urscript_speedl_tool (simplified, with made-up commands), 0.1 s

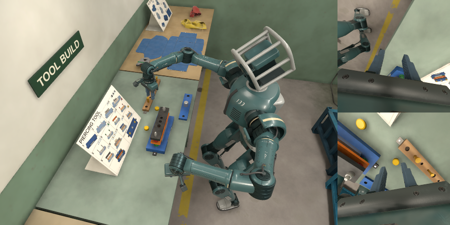R -130 969 1027, 0 100 0, -68 0 74, 35. L 22 980 500, -1 97 26, -100 0 -4, 42. Base. Camera 1122, -1 74 67, 100 2 0

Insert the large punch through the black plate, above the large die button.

right: speedl(in_tool([-0.069, 0.210, 0.052, -0.01, 0.02, 0.68]), a=5)
right: rq_move(175)
left: speedl(in_tool([0.000, 0.000, 0.000, 0.00, 0.00, 0.00]), a=5)
left: rq_move(158)
set_base([0.000, 0.000, 0.00])
